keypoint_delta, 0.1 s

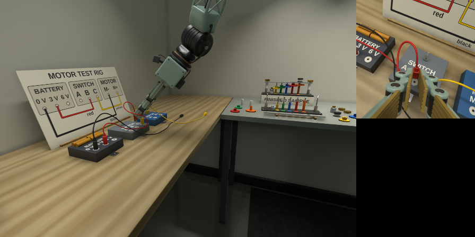R -153 185 713, -65 76 6, 7 -2 100, 12. Camera 283, -1 29 96, 100 2 0

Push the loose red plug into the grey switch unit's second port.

R507513501490491512489492489
